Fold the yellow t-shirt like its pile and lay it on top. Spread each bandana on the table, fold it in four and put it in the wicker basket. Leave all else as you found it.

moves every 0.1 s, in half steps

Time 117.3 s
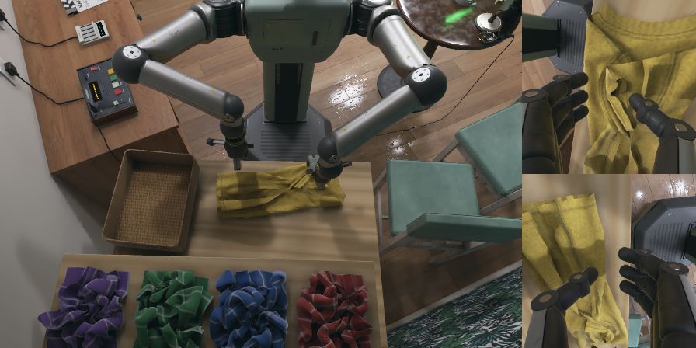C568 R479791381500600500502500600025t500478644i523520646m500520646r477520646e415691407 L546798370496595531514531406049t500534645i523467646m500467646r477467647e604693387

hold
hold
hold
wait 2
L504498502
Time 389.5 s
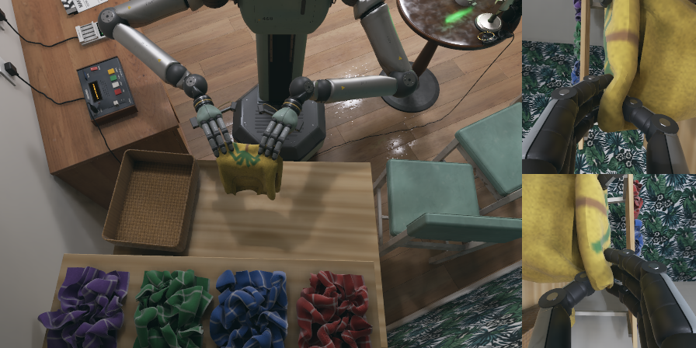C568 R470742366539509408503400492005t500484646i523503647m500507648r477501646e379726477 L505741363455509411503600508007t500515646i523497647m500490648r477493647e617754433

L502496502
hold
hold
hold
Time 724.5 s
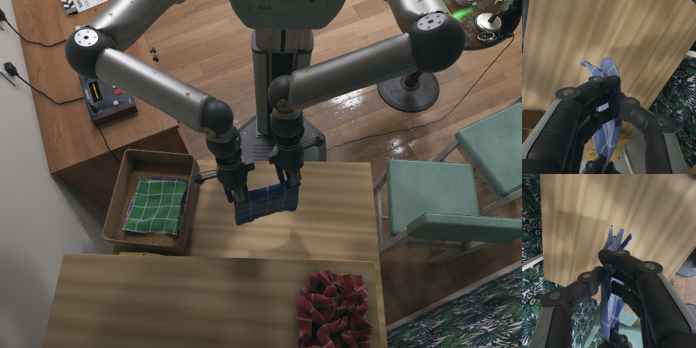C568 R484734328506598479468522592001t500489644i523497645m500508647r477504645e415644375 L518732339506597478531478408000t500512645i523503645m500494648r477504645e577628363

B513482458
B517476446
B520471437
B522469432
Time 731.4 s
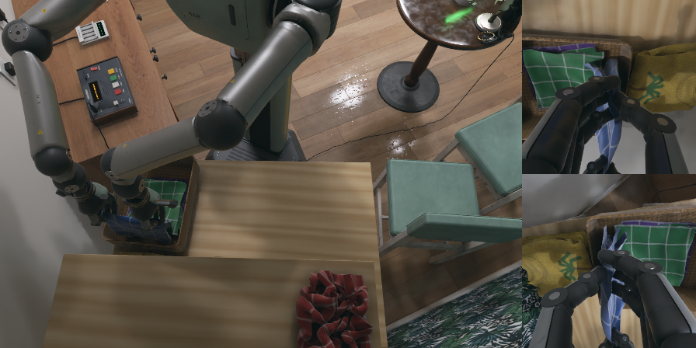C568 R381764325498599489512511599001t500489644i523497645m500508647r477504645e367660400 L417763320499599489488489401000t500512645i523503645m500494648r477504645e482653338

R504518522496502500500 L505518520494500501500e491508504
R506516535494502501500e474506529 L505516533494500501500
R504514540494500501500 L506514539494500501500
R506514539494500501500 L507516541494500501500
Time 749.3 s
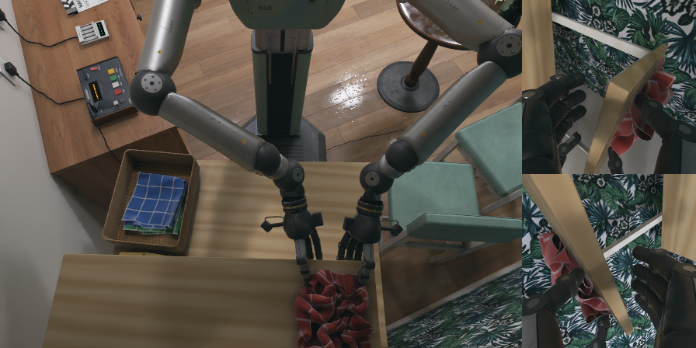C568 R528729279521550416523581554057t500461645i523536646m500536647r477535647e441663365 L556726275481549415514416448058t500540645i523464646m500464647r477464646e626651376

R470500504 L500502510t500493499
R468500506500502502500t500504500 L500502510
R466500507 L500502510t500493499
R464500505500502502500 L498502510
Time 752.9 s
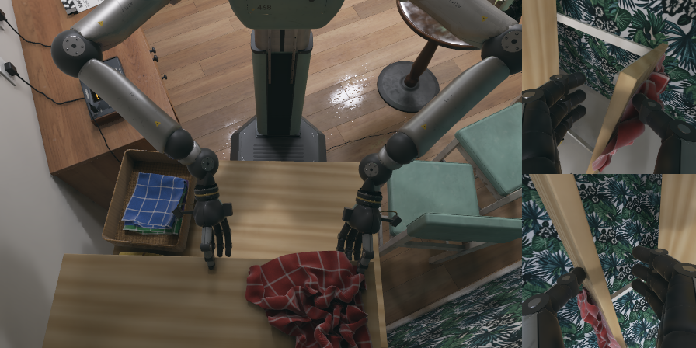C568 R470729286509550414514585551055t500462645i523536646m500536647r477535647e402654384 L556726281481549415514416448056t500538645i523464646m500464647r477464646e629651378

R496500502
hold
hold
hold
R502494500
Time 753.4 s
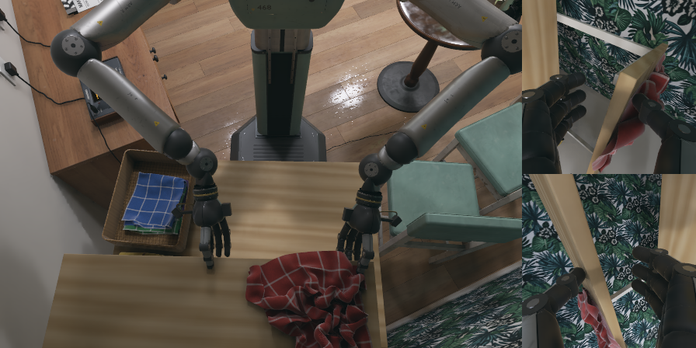C568 R470729286509550414514585551056t500462644i523536646m500536647r477535647e401654384 L556726281481549415514416448056t500538645i523464646m500464647r477464646e629651378

R504488498t500502500
R512482494
R518480492t500500501
R528482488t500499501
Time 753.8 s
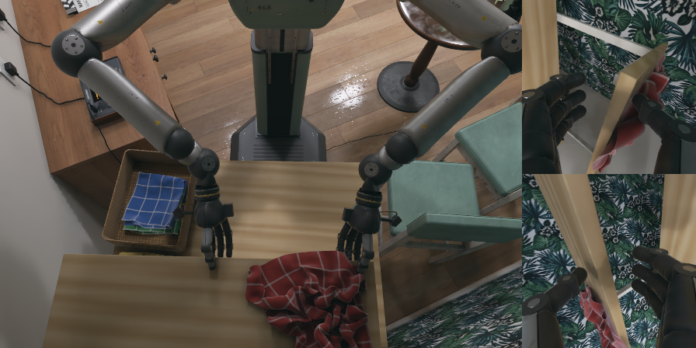C568 R471727285509550414514585551054t500464644i523536646m500536647r477535647e403653383 L556726281481549415514416448056t500538645i523464646m500464647r477464646e629651378

R536486483
R544490479t500499500
R548492479e548498469
R546494483
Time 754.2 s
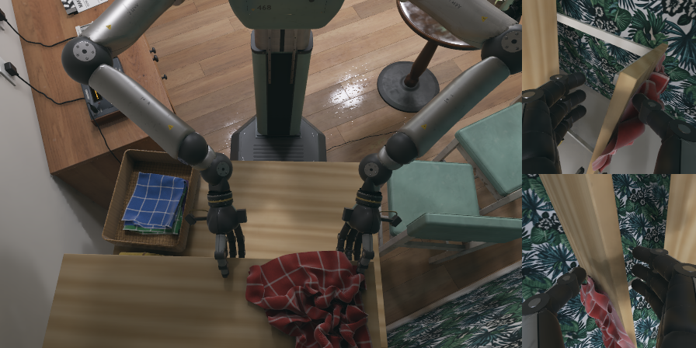C568 R480724281510550414514585551055t500463645i523536646m500536647r477535647e410653377 L556726281481549415514416448056t500538645i523464646m500464647r477464646e629651378

R542496485 Lt500493500
R536500485
R532504488
R524506494
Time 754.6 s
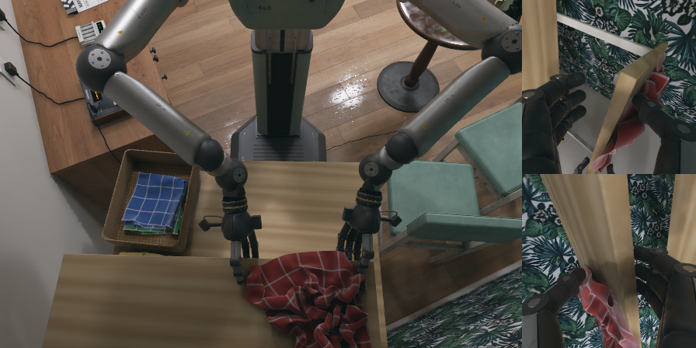C568 R488724277509550414514585551055t500463645i523536646m500536647r477535647e418654373 L556726281481549415514416448056t500538645i523464646m500464647r477464646e629651378

R514506496
R506508498 Lt500493499
R502510500
R500514502
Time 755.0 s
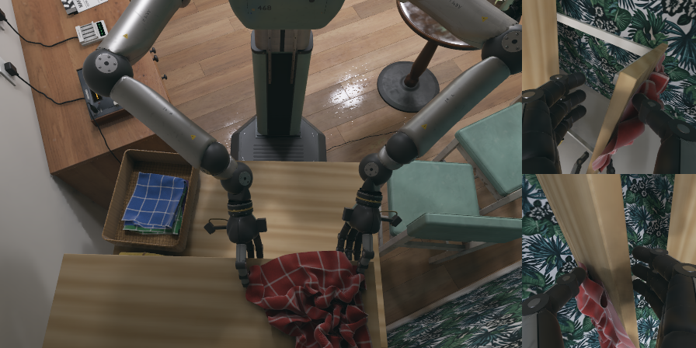C568 R491727276509550414514585551055t500463645i523536646m500536647r477535647e420655372 L556726281481549415514416448056t500538645i523464646m500464647r477464646e629651378

R500514502
R500512502
R500508502
Lt500494499
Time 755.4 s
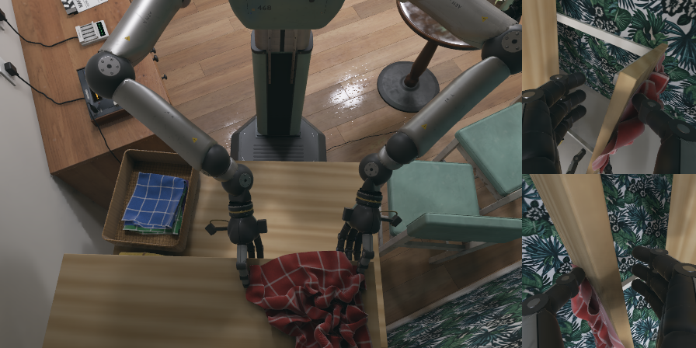C568 R492729276510550414514585551056t500461645i523536646m500536647r477535647e421657371 L556726281481549415514416448055t500537645i523464646m500464647r477464646e629651378

hold
R498502500
Rt500502500
hold
R498496502t500503500
R498488502
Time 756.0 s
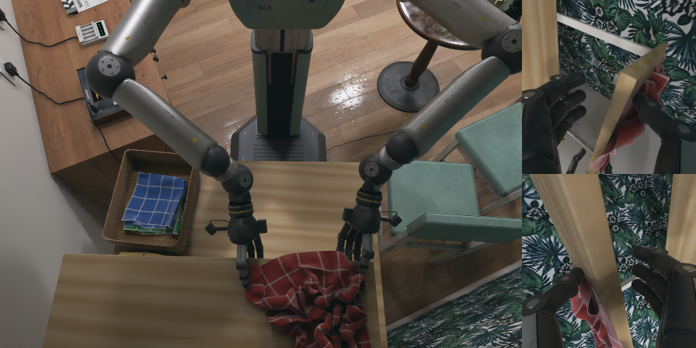C568 R491729276510550414514585551057t500461645i523536646m500536647r477535647e420657371 L556726281481549415514416448056t500538645i523464646m500464647r477464646e629651378

R498482500
R500478500t500501500
R504482500
R508488500t500499500
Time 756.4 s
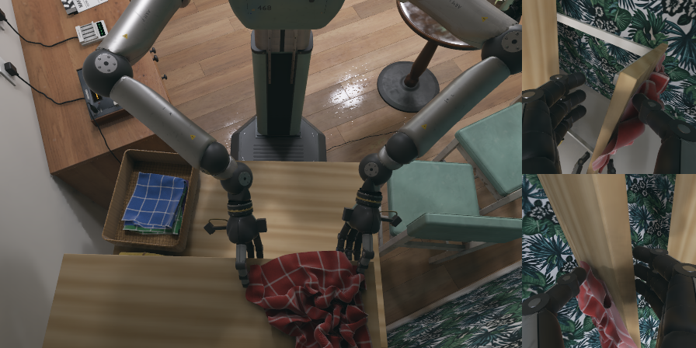C568 R492726275510550414514585551055t500463645i523536646m500536647r477535647e420655372 L556726281481549415514416448056t500538645i523464646m500464647r477464646e629651378

R510492500
R510496500
R508502500
R504508500
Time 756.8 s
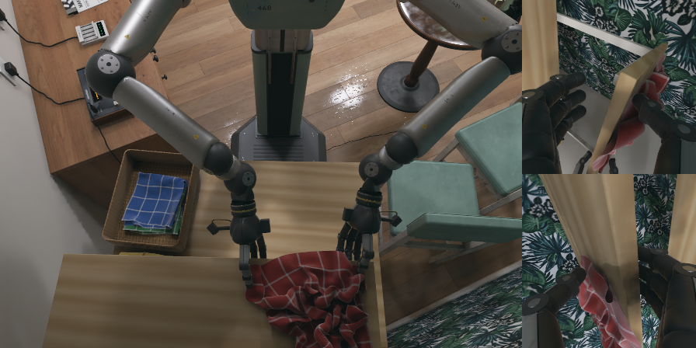C568 R494725275510550414514585551055t500463645i523536646m500536647r477535647e422655371 L556726281481549415514416448056t500538645i523464646m500464647r477464646e629651378

R500512502
R498516502
R498518502 Lt500493499
R498514502
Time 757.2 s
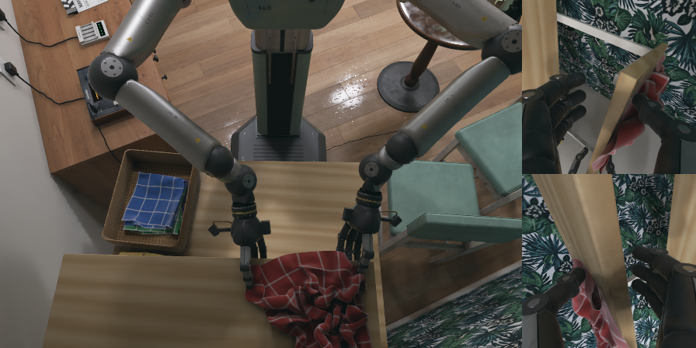C568 R494729275509550414514585551056t500462645i523536646m500536647r477535647e422657371 L556726281481549415514416448056t500538645i523464646m500464647r477464646e629651378

hold
R498504502
Rt500503500
hold
Rt500504500 Lt500494499
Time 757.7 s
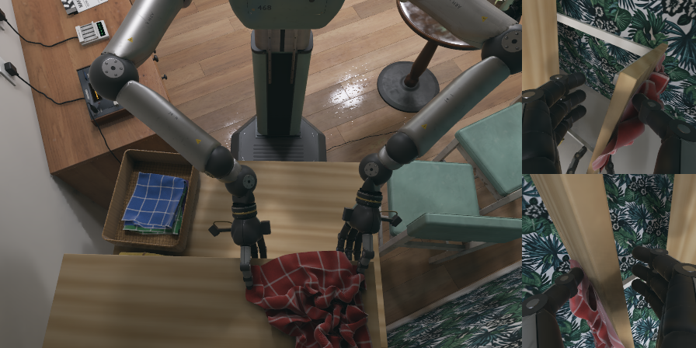C568 R494729275510549414514585550058t500460645i523536646m500536647r477535647e422657371 L556726281481549415514416448056t500538645i523464646m500464647r477464646e629651378

R494502502
R490502502t500505500
R486502502
R480504504
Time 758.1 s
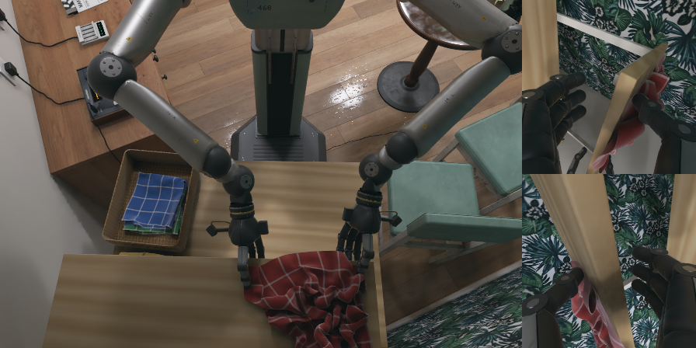C568 R492729275510549414514585550057t500460645i523536646m500536647r477535647e421657371 L556726281481549415514416448056t500538645i523464646m500464647r477464646e629651378

R476504504t500506500
R472504504e488490504
R470504504t500506499e486492506
R472504504t500507499
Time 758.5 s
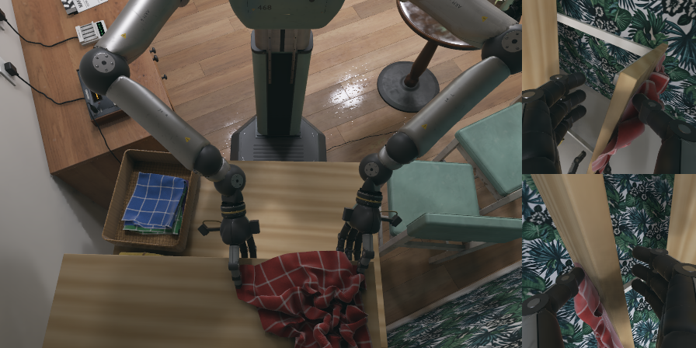C568 R486729275510549413514585550057t500461645i523536646m500536647r477535647e418655373 L556726281481549415514416448056t500538645i523464646m500464647r477464646e629651378

R472504506
R470506506
R470506504
R468506504t500506499
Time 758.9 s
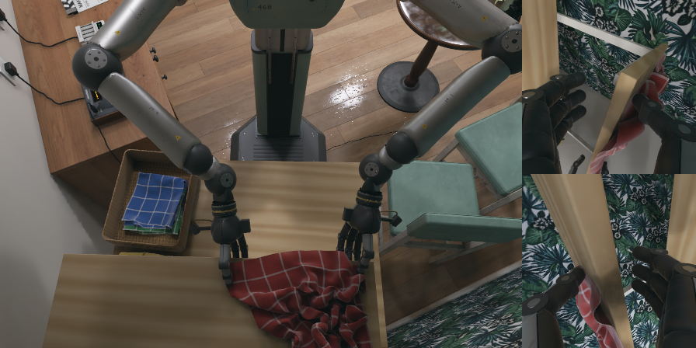C568 R481729276509549413514585550056t500462645i523536646m500536647r477535647e414655375 L556726281481549415514416448056t500538645i523464646m500464647r477464646e629651378

R470506504
R470506506
R470506506t500507499
R470506504
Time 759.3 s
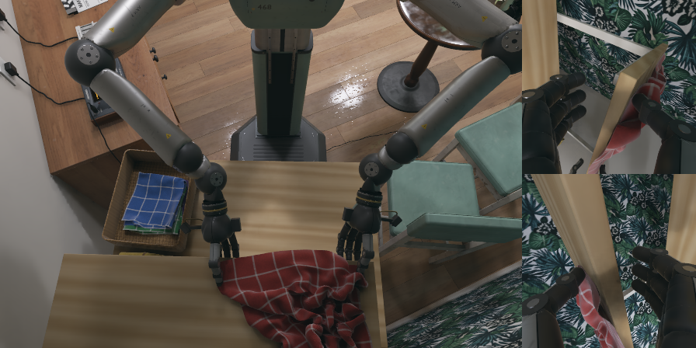C568 R475729277510549413514585550056t500462645i523536646m500536647r477535647e410654378 L556726281481549415514416448056t500538645i523464646m500464647r477464646e629651378

R470506504
R470506504
R472506504
R476506504t500507500
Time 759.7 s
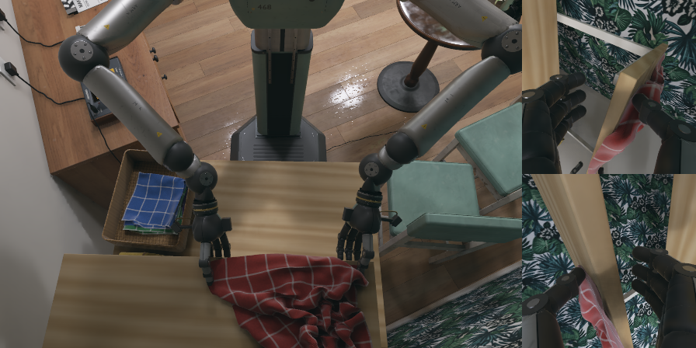C568 R470729277510549413514586550056t500462645i523536646m500536647r477535647e406654380 L556726281481549415514416448056t500538645i523464646m500464647r477464646e629651378

R482506504
R486506504 Lt500494500
hold
hold
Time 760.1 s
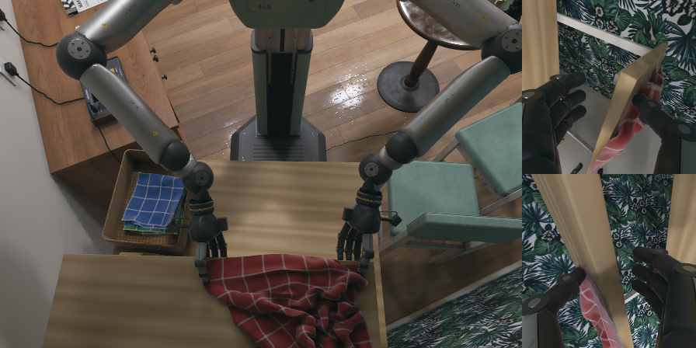C568 R468729277510549413514586550055t500463645i523536646m500536647r477535647e405654381 L556726281481549415514416448056t500538645i523464646m500464647r477464646e629651378

hold
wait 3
Rt500506499
R498508506 L500506506
R498508512 L500506510
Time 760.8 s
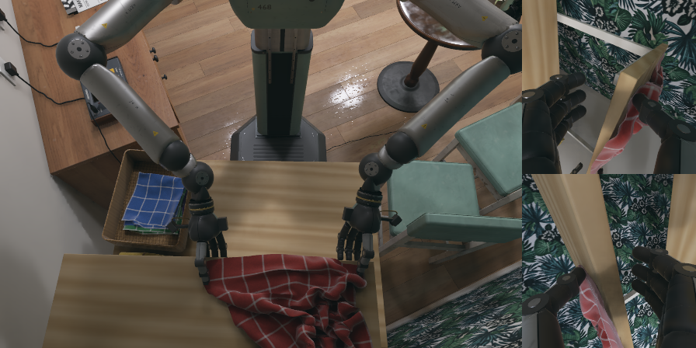C568 R468729277509549413514586550056t500462645i523536646m500536647r477535647e405654381 L556726281481549415514416448056t500538645i523464646m500464647r477464646e629651378

R500508518 L500504516
R500506524e498494500 L498504522
R500506524e498494500 L500504524
R502506522 L502504522
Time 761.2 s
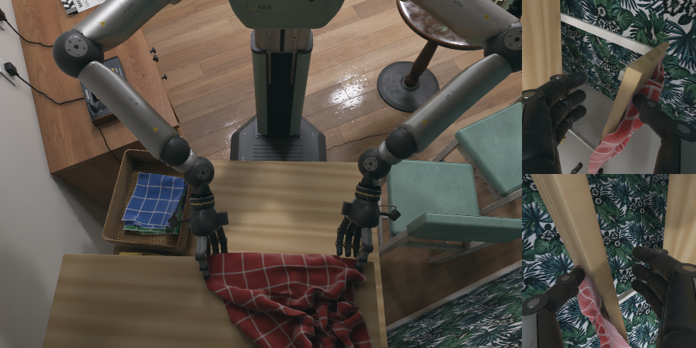C568 R468729281509549413514586550056t500462645i523536646m500536647r477535647e403653382 L556726285481549415514416448056t500538645i523464646m500464647r477464646e630651379

R500506522 L502504518t500493499
R500506520 L500504516
R500504516 L498504516
R500500514t500508499 L498502512
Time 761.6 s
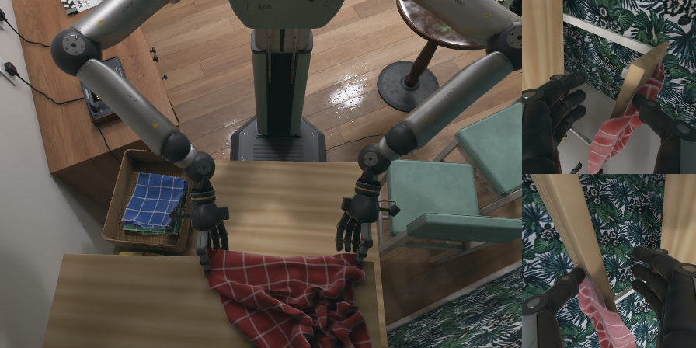C568 R468729284509549413514585550056t500462645i523536646m500536647r477535647e402653383 L556726288481549415514416448055t500537645i523464646m500464647r477464646e632651380

R498496514 L498500510t500494499
R498490512 L498496508
R498490512 L498494506
R498494514 L496494504t500497499
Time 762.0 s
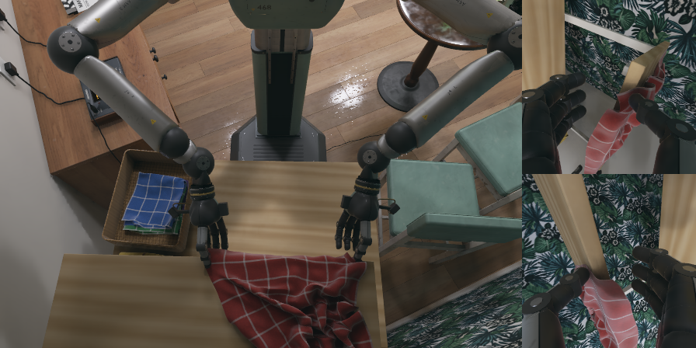C568 R468727286509550414514585551050t500468644i523536646m500536647r477535647e400652385 L556725289481550415514416447051t500533644i523464646m500464647r477464646e632650381

R498496518t500501500 Lt500502500
R498498524t500499500 L498496504t500505501
R498498522t500498500 Lt500505501
R500498520t500495501
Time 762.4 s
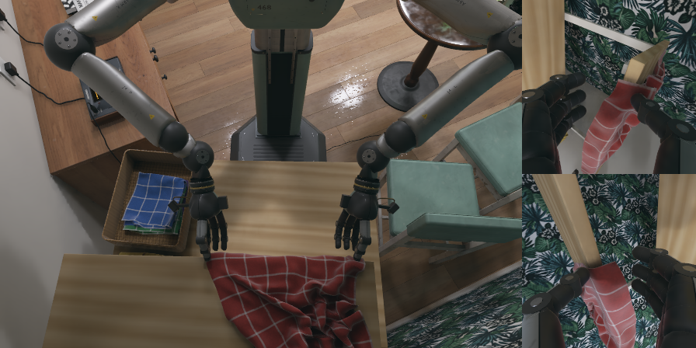C568 R468727290509550414514585551051t500467644i523536646m500536647r477535647e398652387 L555725289481550415514416447054t500536645i523464646m500464647r477464646e632650380

R500498514
Rt500496501 L500500502
hold
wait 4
R502500502
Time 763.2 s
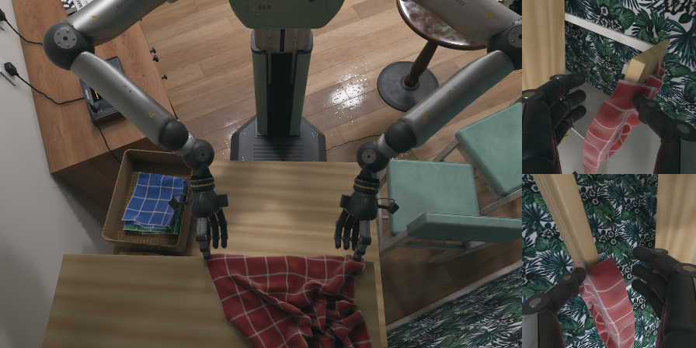C568 R468727291509550414514585551055t500463645i523536646m500536647r477535647e398652387 L555725289481550415514416447055t500537645i523464646m500464647r477464646e632650380

hold
R502498502
hold
hold
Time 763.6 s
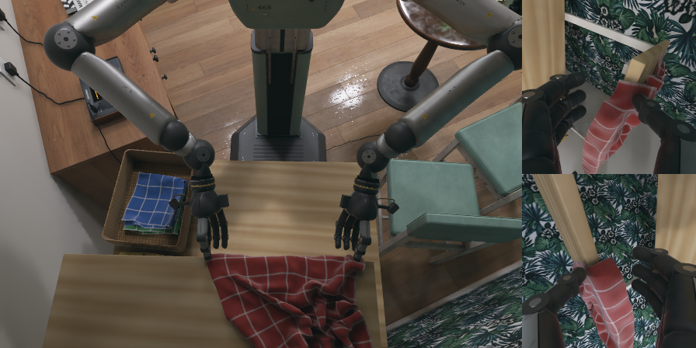C568 R468727291509550414514585551055t500463645i523536646m500536647r477535647e398652387 L555725289481550415514416447055t500537645i523464646m500464647r477464646e632650380

R498502498 L502498500492498510500t500501500
R496506490t500496500i500504500m500504500r500504500 L506498498482494520500t500504500i500496500m500496500r500496500
R496504482t500494500i500505500m500505500r500506500 L514498494478492524500t500506500i500495500m500495500r500495500e512548512
R494500476i500505500m500505500r500505500e514500488 L518496488476490524500t500505500e506554510
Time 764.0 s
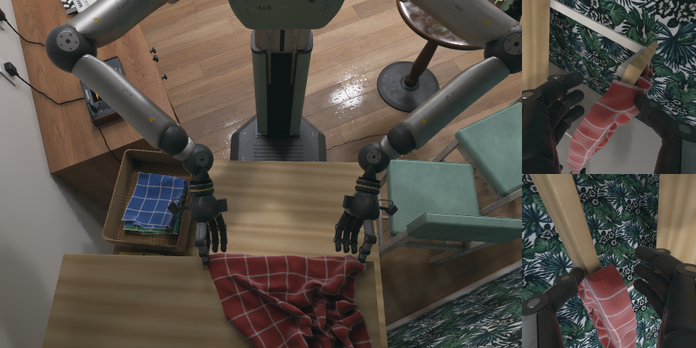C568 R467729288509550414514585551061t500460645i523539646m500539647r477539647e399653386 L557725287479537409529414458062t500540645i523461646m500461647r477461646e634656382

R494498476 L518496486474490524500e498558506
R494494476 L516498486476492524500e492562502
R496492480 L512498484484496516500e492542500
R496490486 L508492484
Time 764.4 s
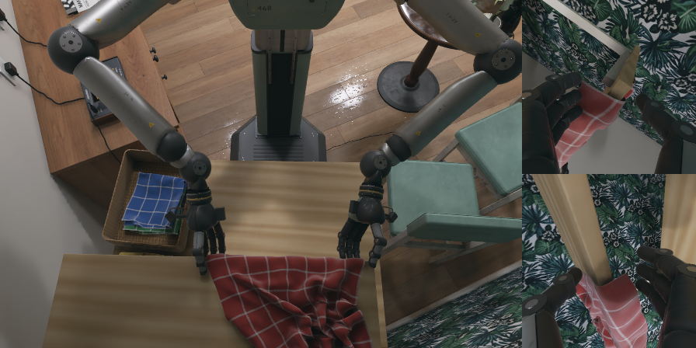C568 R466728283509550414514585551065t500458645i523541646m500541647r477541647e401652384 L560724283479521405542414472065t500542645i523460646m500460647r477460646e634667384

R498490494 L502492490
R500494500 L500496498
hold
hold
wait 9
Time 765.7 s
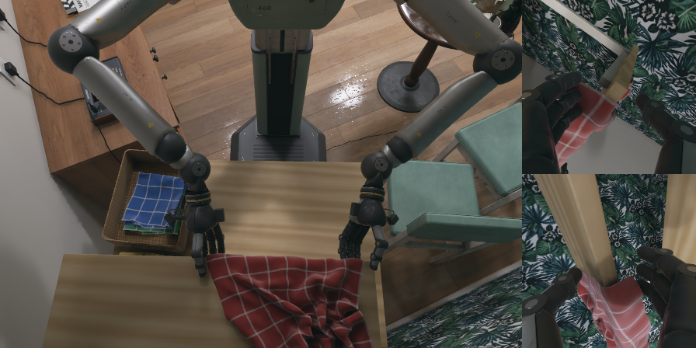C568 R466727282509550414514585551065t500458645i523541646m500541647r477541647e401651384 L560723282479521404542414472065t500542645i523460646m500460647r477460646e634667383

R498494502t500503500i500496500m500497500r500497500 L500498510t500503500i500496500m500497500r500497500
R498490504t500505500i500495500m500495500r500495500 L498500516t500507500i500493500m500493500r500493500
R500486508i500495500 L500502518t500510500i500490500m500490500r500490500
R500486510t500505500i500495500m500495500r500495500 L504502518t500512500i500489500m500488500r500488500
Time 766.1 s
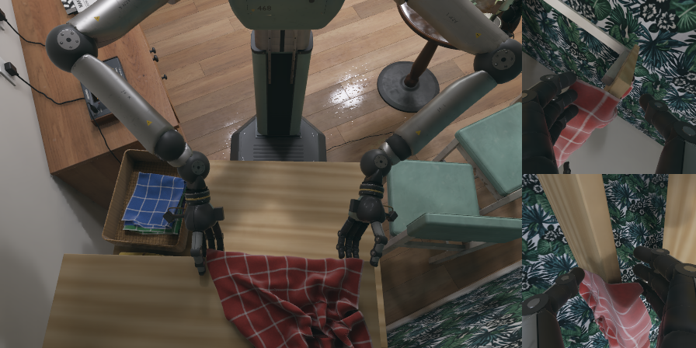C568 R466725283509550414514585551058t500461645i523536646m500537647r477537647e400651385 L560724285479521404542414472078t500548645i523452646m500452647r477452646e634667384

R500488514t500505500i500495500m500495500r500495500 L504506516t500510500i500491500
R502488518t500505500i500495500m500495500r500495500 L502508514
R502488520t500505500i500495500m500495500r500495500 L502508512
R500488520t500506500i500495500m500495500r500495500 L504508508
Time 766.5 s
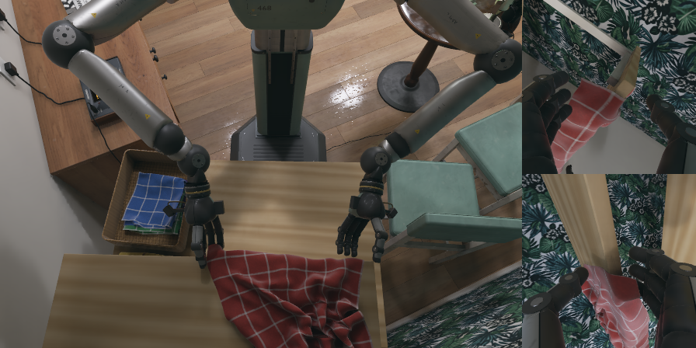C568 R466723286509550414514585551048t500466645i523531647m500531647r477531647e399650386 L561726287479521404542414472092t500556645i523446646m500446647r477446646e635668385

R500490518t500506500i500495500m500495500r500495500 L502508506
R502490516t500506500i500495500m500495500r500494500 L502510504
R502492516t500506500i500495500m500495500r500494500 L502510502
R500492514t500506500i500495500m500495500r500494500 L500510502
